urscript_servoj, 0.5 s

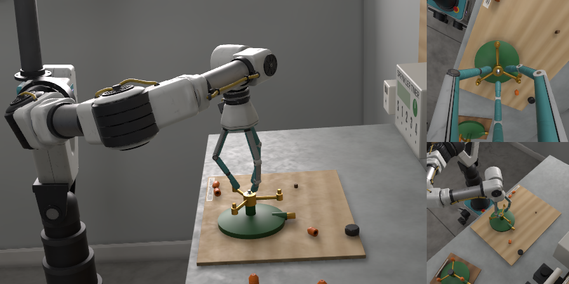R joints 114 53 -102 104 -80 90 -125, 506 -201 110, 5 0 -100, 99 -9 5, 39, tips 0 -24 199, 22 13 200, -23 14 200. Torso joints 303. Base. Camera 451 -1544 718, -1 94 -35, 100 -2 -8
servoj([1.9884, 0.9219, -1.7753, 1.8165, -1.4008, 1.5627, -2.1774])
rq_move(199)
set_thumb([0.000, -0.024, 0.199])
set_index([0.022, 0.013, 0.200])
set_middle([-0.023, 0.014, 0.200])
set_torso([0.303])
set_base([0.000, 0.000, 0.0000])

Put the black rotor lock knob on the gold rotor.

servoj([2.0012, 0.9242, -1.7666, 1.8186, -1.4032, 1.5727, -2.1760])
rq_move(181)
set_thumb([0.000, -0.034, 0.199])
set_index([0.030, 0.017, 0.200])
set_middle([-0.029, 0.017, 0.200])
